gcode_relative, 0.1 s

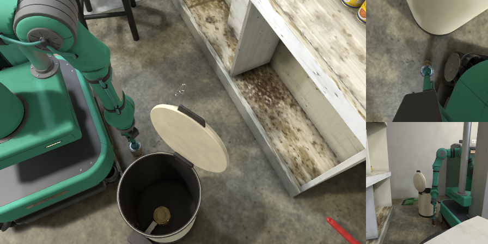R 162 328 93, 0 0 -100, 42 -91 0, 0. Camera 613 336 1173, -39 18 -90, 41 91 0

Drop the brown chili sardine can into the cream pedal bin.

G91 G1 X1.0 Y0.4 Z18.8
